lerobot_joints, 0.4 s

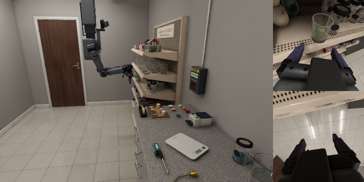R joints 15 -7 3 92 -27 -108 25, 503 -184 64, 0 0 -100, 0 -100 0, 94. L joints -2 0 3 95 -32 -34 2, 570 144 59, 76 -40 -52, -47 -88 0, 94. Torso joints 626. Base. Camera 326 -2312 598, 12 95 -30, 99 -13 0
{"right_j1.pos": 14.5, "right_j2.pos": -7.5, "right_j3.pos": 3.0, "right_j4.pos": 91.7, "right_j5.pos": -26.9, "right_j6.pos": -107.8, "right_j7.pos": 24.8, "right_grip.pos": 100, "left_j1.pos": -1.7, "left_j2.pos": 0.1, "left_j3.pos": 3.2, "left_j4.pos": 95.1, "left_j5.pos": -32.3, "left_j6.pos": -34.0, "left_j7.pos": 2.2, "left_grip.pos": 100, "t1.pos": 625.8, "forward.pos": 0.0, "left.pos": 0.0, "turn_left.pos": 0.0}

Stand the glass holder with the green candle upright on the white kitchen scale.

{"right_j1.pos": 14.6, "right_j2.pos": -7.4, "right_j3.pos": 3.0, "right_j4.pos": 91.7, "right_j5.pos": -26.9, "right_j6.pos": -107.8, "right_j7.pos": 24.7, "right_grip.pos": 100, "left_j1.pos": 0.2, "left_j2.pos": -0.4, "left_j3.pos": 2.5, "left_j4.pos": 92.5, "left_j5.pos": -31.1, "left_j6.pos": -33.3, "left_j7.pos": 1.4, "left_grip.pos": 100, "t1.pos": 625.8, "forward.pos": 0.0, "left.pos": 0.0, "turn_left.pos": 0.0}
